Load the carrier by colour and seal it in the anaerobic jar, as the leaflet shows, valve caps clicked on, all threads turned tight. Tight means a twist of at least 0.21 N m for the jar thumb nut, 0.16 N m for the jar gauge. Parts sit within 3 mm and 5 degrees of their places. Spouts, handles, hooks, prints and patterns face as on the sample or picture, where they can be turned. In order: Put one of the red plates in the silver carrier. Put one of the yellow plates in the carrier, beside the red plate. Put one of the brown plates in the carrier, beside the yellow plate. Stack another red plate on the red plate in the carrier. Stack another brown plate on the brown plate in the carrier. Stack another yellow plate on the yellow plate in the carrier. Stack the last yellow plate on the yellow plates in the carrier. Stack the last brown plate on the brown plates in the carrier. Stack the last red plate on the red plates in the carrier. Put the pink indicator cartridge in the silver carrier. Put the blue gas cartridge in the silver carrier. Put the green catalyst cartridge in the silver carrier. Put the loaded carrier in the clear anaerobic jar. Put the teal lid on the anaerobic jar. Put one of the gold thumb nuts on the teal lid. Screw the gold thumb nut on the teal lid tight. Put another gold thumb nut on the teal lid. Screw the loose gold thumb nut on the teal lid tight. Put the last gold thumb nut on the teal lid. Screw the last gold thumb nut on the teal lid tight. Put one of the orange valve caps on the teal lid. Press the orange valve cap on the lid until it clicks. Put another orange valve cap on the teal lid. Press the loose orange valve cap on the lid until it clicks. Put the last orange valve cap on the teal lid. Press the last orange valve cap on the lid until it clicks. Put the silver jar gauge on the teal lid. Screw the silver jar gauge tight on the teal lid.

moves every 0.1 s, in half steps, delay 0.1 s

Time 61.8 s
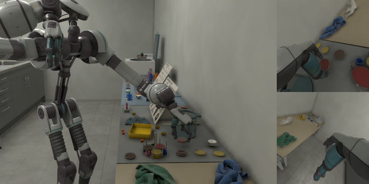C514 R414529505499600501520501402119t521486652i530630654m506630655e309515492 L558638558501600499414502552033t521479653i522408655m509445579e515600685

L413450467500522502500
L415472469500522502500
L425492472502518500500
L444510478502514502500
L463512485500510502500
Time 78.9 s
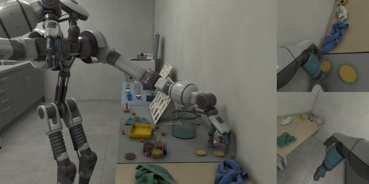C514 R414529505499600501520501402119t521486652i530630654m506630655e309515492 L607646539501600499441501580043t522486653i521398655m509446592e521579648

L502522498
L500512500
hold
L500502502
Lt500501500
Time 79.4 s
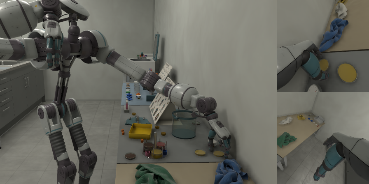C514 R414529505499600501520501402119t521486652i530630654m506630655e309515492 L607650539501600499441501581043t522485653i521398655m509446592e521579647

hold
L500500500t499501500
L500498500t499498500i500502500
Lt500495500i500505500
Lt500495500
Lt500495500i500505500
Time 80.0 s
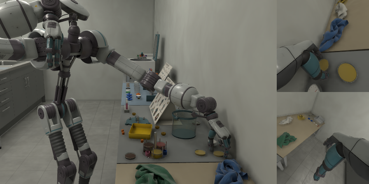C514 R414529505499600501520501402119t521486652i530630654m506630655e309515492 L607650539501600499441501581038t522482653i521402655m509446592e521579647

Lt500496500i500505500
Lt500496500i500505500
Lt500501500i500501500
Lt500497500i500504500
Lt500493499i501507499m500500497
Lt501489499i502510499m500501496
hold
Lt501488498i501511498m500500496
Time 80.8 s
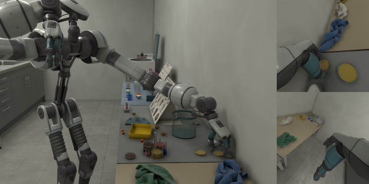C514 R414529505499600501520501402119t521486652i530630654m506630655e309515492 L607650539501600499441501581032t521479653i522407655m509446589e521579647

Lm500500496
Lm500500496
Lm500500496
L500498500
L498484500m500500496
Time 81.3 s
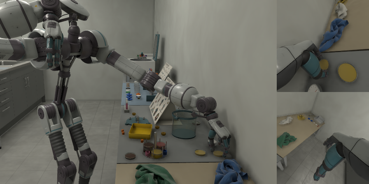C514 R414529505499600501520501402119t521486652i530630654m506630655e309515492 L607650539501600499441501581031t522478653i522407654m509446584e521579647

L490466499500496500500e512492521
L463454495500486500500
L433452491500476500500m500498498
L405464490500468502500
L395470487500464502500
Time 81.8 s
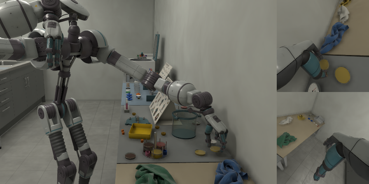C514 R414529505499600501520501402119t521486652i530630654m506630655e309515492 L598641538501600499432501573032t522478653i522407654m509445579e522582657

L388476485500460500500
L384478483500460500500
L384478485500460502500
L386478485502460502500e476526474
L386478485502460502500e475522464
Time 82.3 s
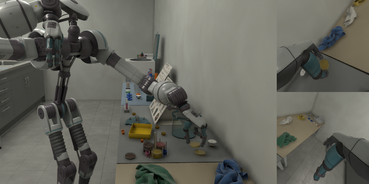C514 R414529505499600501520501402119t521486652i530630654m506630655e309515492 L569634534501600498411502545032t522478653i522407654m509444579e517592658

L386476483502460502500e470520454
L384478483502460502500
L386480483504460502500
L393494487504462502500
L405504486504466500500
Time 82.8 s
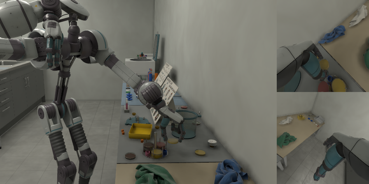C514 R414529505499600501520501402119t521486652i530630654m506630655e309515492 L540629531501600499401501511032t522478653i522407654m509444579e507598646

L427516490504476500500
L453516492502484502500e476510472
L480512498
hold
L498502500
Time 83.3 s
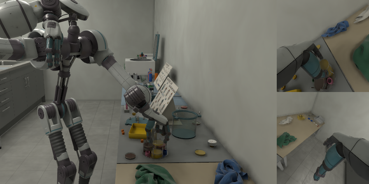C514 R414529505499600501520501402119t521486652i530630654m506630655e309515492 L527631529501600499400501495032t522478653i522407654m509444579e501601640

L498500500502500500500
hold
hold
hold
hold
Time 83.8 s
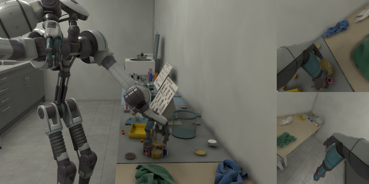C514 R414529505499600501520501402119t521486652i530630654m506630655e309515492 L527631529501600500400501495032t522478653i522407654m509444579e501601640

L498506506t500491499i501510499
L499512512t500492499i501509499
L497522514500498500500i501508499
L499528510t500493499
L498536504i501508499
L500538500
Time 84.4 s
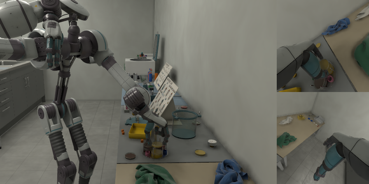C514 R414529505499600501520501402119t521486652i530630654m506630655e309515492 L526636532501600500400501494033t521479653i522407655m509444579e500604643

L500532500t500493500
L500522500i501507500m500500501
R500500500 L500510498
L500504500
hold
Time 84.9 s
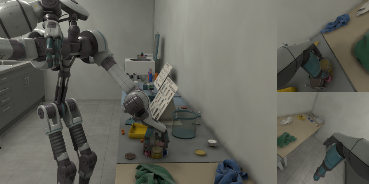C514 R414529505499600501520501402119t521486652i530630654m506630655e309515492 L526642532501600500400501494033t521479653i522407655m509444580e499606643

hold
Lt500495499i500505499
Lt500498500i500502500
Lt500501500i500499500
hold
Lt500501500i500499500
Lt500501500i500499500
Lt500503500i500497500
Lt500505500i500495500m500501504
Lt500503500m500501508
Lt501500500i500498500m500502509
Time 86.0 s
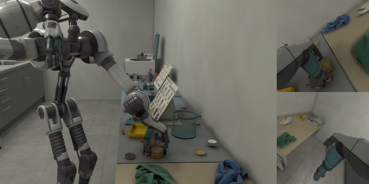C514 R414529505499600501520501402119t521486652i530630654m506630655e309515492 L526642532501600500400501494040t521484653i521402655m509445582e499606643

Lt500499500m500500507
Lm500500505
hold
Lm500500502
Li500501500
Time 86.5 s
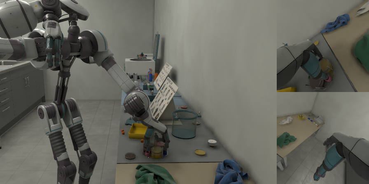C514 R414529505499600501520501402119t521486652i530630654m506630655e309515492 L526642532501600500400501494040t521483653i521401655m509446592e499606643

L500498500m500500501
L502484500
L506464500e516484497
L520438502e526472496
L537422505i500499500e532464497
L557416509e536458501
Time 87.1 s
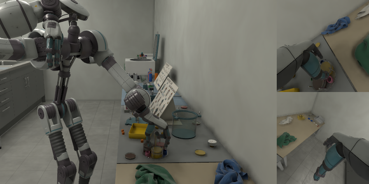C514 R414529505499600501520501402119t521486652i530630654m506630655e309515492 L529633532501600500400501494039t521483653i521401655m509446593e503601643

L575426512t500501500
L591470515
L604516516500502500500i500499500
L606550517t500501500
L606558517t500501500i500498500e516494523
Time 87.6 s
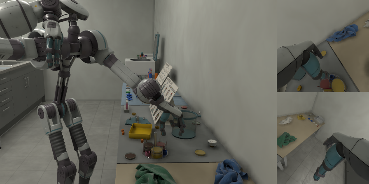C514 R414529505499600501520501402119t521486652i530630654m506630655e309515492 L551625535501600501400501495041t521484653i521400655m509446593e510594646

L602562518e514492519
L602562518t500502500e511492513
L593556514e508492505
L581552511
L561540509
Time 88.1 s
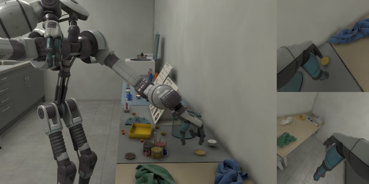C514 R414529505499600501520501402119t521486652i530630654m506630655e309515492 L576640540500600501400500495043t521486653i521399655m509446593e513592647

L541528507498502498500
L518514503
L506506502
hold
hold
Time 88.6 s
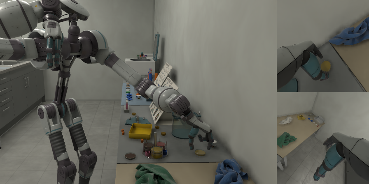C514 R414529505499600501520501402119t521486652i530630654m506630655e309515492 L584644541501600500400501495043t521486653i521399655m509446593e513591647

hold
hold
hold
L498514498
L498526498
L498532498
